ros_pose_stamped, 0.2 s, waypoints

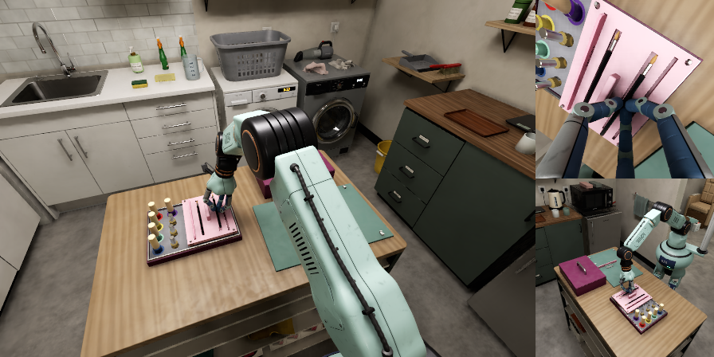R 623 -26 72, 6 26 -96, -25 -93 -27, 3, tips 0 -12 146, 7 6 145, -6 6 145. Base. Head -34 41. Camera 39 163 724, 62 -42 -66, -57 -82 0
pose: {position: {x: 0.6231, y: -0.0262, z: 0.0715}, orientation: {x: -0.982, y: 0.128, z: -0.015, w: 0.136}}
gripper: {position: 0.0032}
thumb: {thumb_x: 0.0000, thumb_y: -0.0115, thumb_z: 0.1463}
index: {index_x: 0.0068, index_y: 0.0057, index_z: 0.1446}
middle: {middle_x: -0.0064, middle_y: 0.0055, middle_z: 0.1450}
base: {forward: 0.0000, left: 0.0000, turn_left: 0.000}
head: {pan: -0.601, tilt: 0.721}

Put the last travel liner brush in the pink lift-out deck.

pose: {position: {x: 0.6247, y: -0.0273, z: 0.0675}, orientation: {x: -0.982, y: 0.128, z: -0.018, w: 0.138}}
gripper: {position: 0.0000}
thumb: {thumb_x: 0.0000, thumb_y: -0.0072, thumb_z: 0.1441}
index: {index_x: 0.0041, index_y: 0.0025, index_z: 0.1425}
middle: {middle_x: -0.0036, middle_y: 0.0019, middle_z: 0.1428}
base: {forward: 0.0002, left: -0.0003, turn_left: 0.001}
